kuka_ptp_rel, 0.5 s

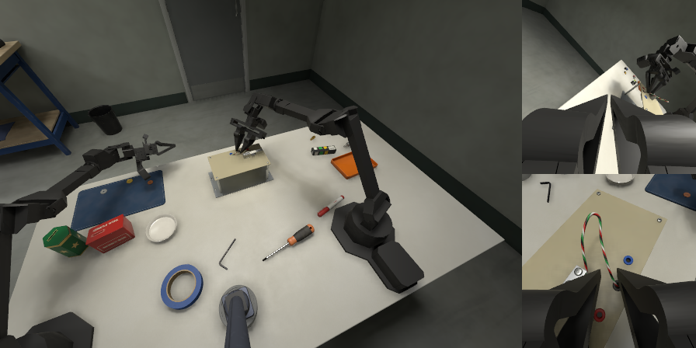R joints 22 38 61 37 88 73, 487 -169 117, -31 52 -80, 83 56 4, 18. L joints 20 53 56 85 60 118, 608 79 115, 12 -96 -24, -72 -25 65, 3. Camera -88 -29 664, 60 -24 -77, -37 -93 0

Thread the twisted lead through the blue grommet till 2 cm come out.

R: PTP_REL {A1 0.23, A2 0.34, A3 -0.01, A4 0.01, A5 -0.19, A6 0.12}
R: GRIP(2.7)
